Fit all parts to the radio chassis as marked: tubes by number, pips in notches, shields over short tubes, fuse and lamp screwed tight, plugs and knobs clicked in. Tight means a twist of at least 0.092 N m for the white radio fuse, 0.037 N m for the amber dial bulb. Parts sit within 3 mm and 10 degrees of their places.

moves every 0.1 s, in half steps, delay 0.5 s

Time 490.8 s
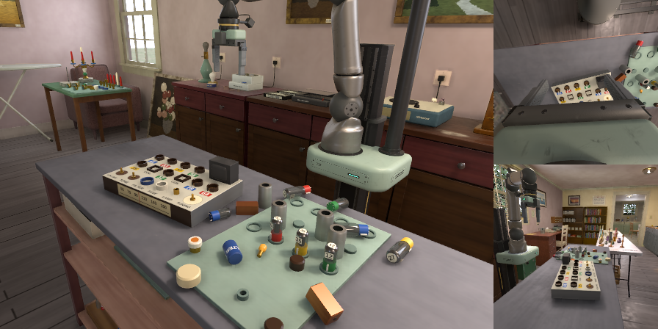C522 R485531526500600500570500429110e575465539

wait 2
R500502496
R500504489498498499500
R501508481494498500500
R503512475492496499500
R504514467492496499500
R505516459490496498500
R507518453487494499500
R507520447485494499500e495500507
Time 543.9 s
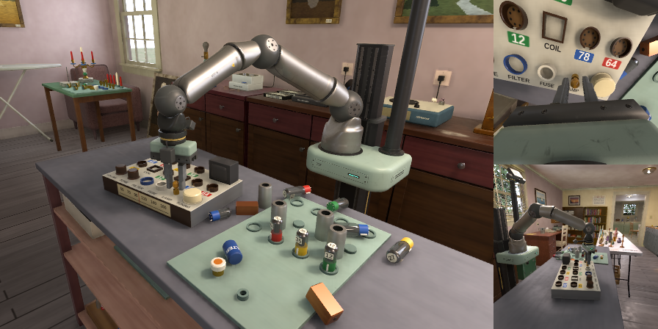C522 R453599449500600500596500474026e512513513

R500500500500392500500
R500500500500390500500
R500500500500390500500
R500500500500390500500
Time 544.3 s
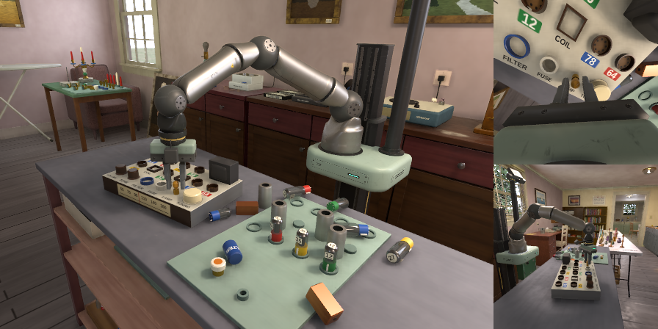C522 R453599450500600500598500522026e510515515

R500502500500390500500
R500500500500390500500
R500500500500390500500
R498500499498390499500
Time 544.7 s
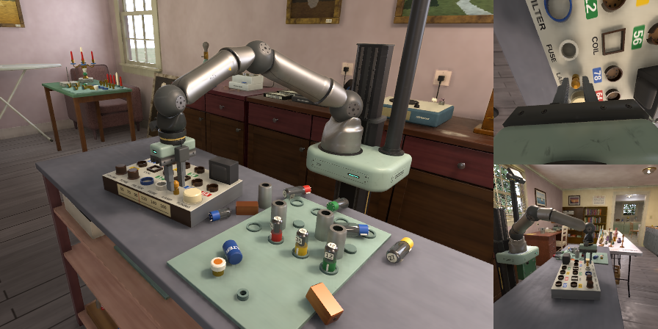C522 R453599449500600500549500587026e507519519

R500500500500390500500
R499500502500390500500
R500500500500390500500
R500502500500390500500
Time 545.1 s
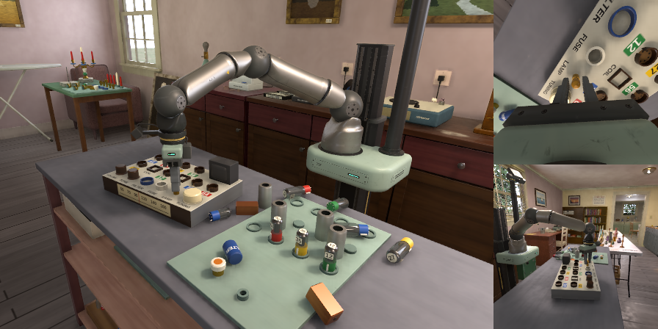C522 R453599449500600500467500594026e505522521

R500500500500390500500
R500500500498390499500
R500500500498390499500
R500500500500390500500
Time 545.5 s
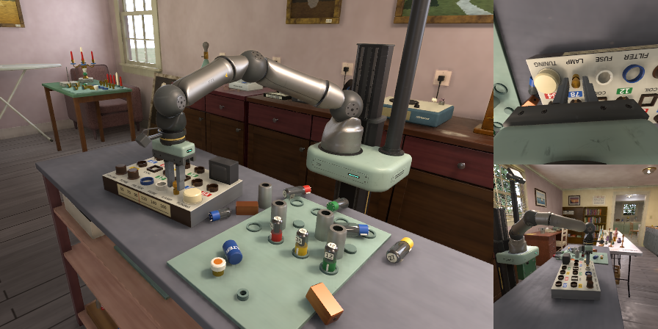C522 R453599450500600500408500538026e503526523

R501502498500390500500
R500500500500390500500
R499500502500390500500
R500500500500398500500e493520506
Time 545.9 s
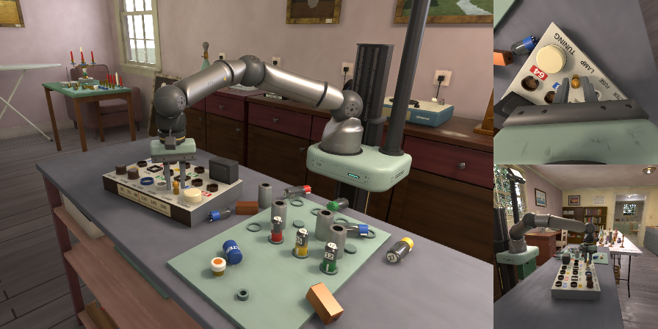C522 R453598450500600500410500456026e501529525

R500500500500416500500
R500500500500442500497
R501500498500472500500
R500500500500492500497
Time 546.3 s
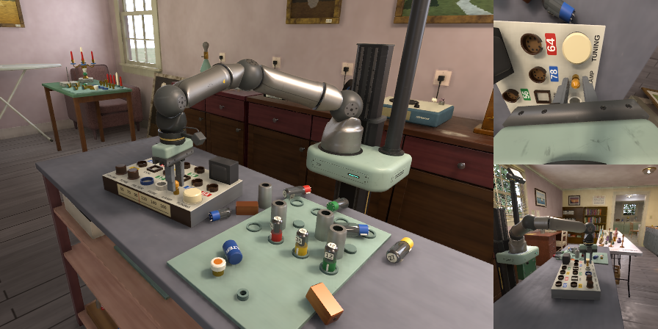C522 R453599450500600500474500404026e500533526

R500500500
R500500500500502500497
hold
R500500500500500500497
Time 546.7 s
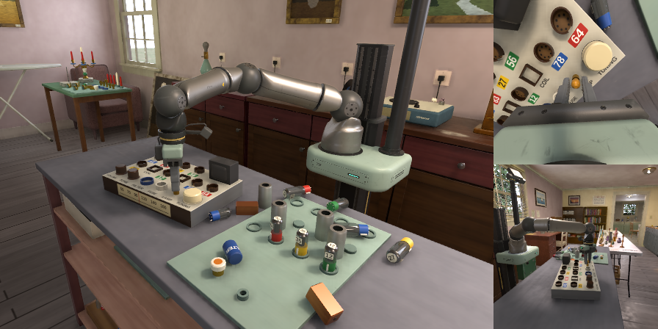C522 R453599450500600500519500402023e499535527

hold
hold
hold
R500500500500524500500
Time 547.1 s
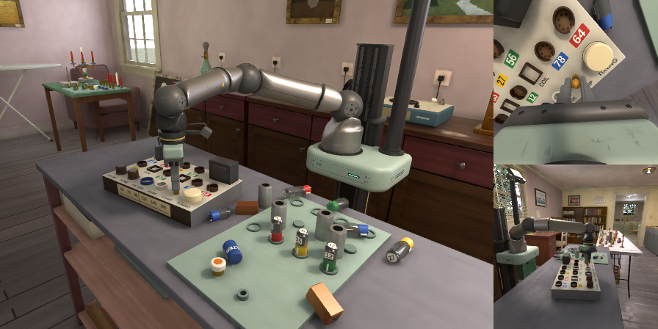C522 R453599450500600500519500402016e499535527

R500500500500552500500
R500500500500572500500
R500498500500584500500
R500496500502592501500
R500496500500594500500
R500494500500594500500
